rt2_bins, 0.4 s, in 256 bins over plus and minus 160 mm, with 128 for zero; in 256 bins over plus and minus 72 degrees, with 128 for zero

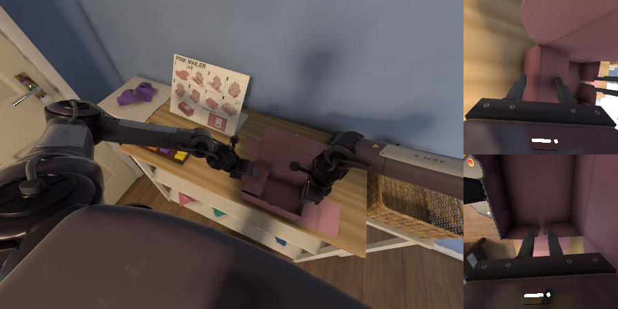R 447 -114 76, -5 0 -100, 100 1 -5, 24. L 452 106 83, 38 -43 -82, 0 -89 46, 55. Base. Camera 115 33 701, 52 24 -82, 42 -91 0

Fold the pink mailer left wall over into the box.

0 128 128 128 128 128 128 189 127 120 112 156 117 130 150 128 128 128
